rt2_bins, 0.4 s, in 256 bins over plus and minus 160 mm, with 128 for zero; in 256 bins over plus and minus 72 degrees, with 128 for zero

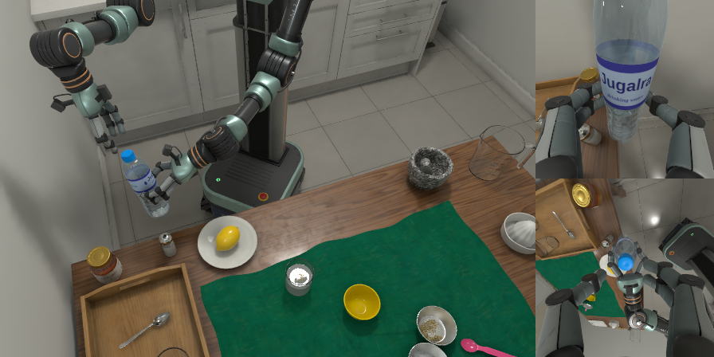R 670 -22 1093, 2 26 -97, -83 -54 -17, 50, tips 0 -34 146, 12 33 147, -12 33 147. L 670 26 922, 63 -65 -43, -77 -62 -18, 48, tips 0 33 144, 12 -32 146, -12 -32 146. Camera 1119 576 1800, -55 -25 -79, -42 91 1

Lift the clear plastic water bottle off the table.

0 128 128 128 128 128 128 154 128 128 128 128 128 128 128 128 128 128 129 127 128 128 128 187 128 128 128 128 128 128 128 128 128
